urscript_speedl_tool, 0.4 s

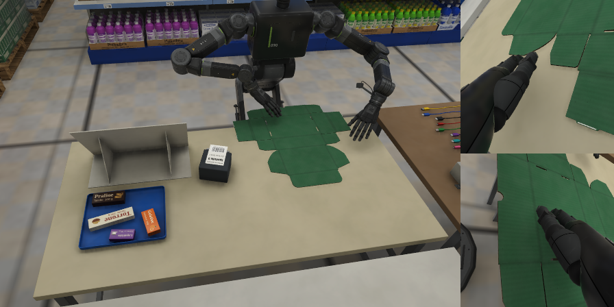R 179 1032 1353, -6 100 6, 93 8 -36, 30, tips 55 104 75, 27 144 96, 4 153 102, -17 145 97, -40 121 88. L 643 1033 1216, -7 100 4, 55 1 84, 29, tips 55 -104 74, 27 -143 97, 4 -153 102, -17 -145 98, -40 -121 88. Base. Camera 1843, 2 71 71, 100 -2 0

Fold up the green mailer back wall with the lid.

speedl(in_tool([0.051, 0.057, 0.035, -0.16, -0.10, -0.43]), a=5) # right
rq_move(176) # right
set_thumb([0.000, 0.000, 0.000]) # right
set_index([0.000, 0.000, 0.000]) # right
set_middle([0.000, 0.000, 0.000]) # right
set_ring([0.000, 0.000, 0.000]) # right
set_little([0.000, 0.000, 0.000]) # right
speedl(in_tool([-0.103, -0.041, 0.028, 0.38, -0.05, 0.54]), a=5) # left
rq_move(178) # left
set_thumb([0.000, 0.000, 0.000]) # left
set_index([0.000, 0.000, 0.000]) # left
set_middle([0.000, 0.000, 0.000]) # left
set_ring([0.000, 0.000, 0.000]) # left
set_little([0.001, 0.007, 0.006]) # left
set_base([0.000, 0.000, 0.000])
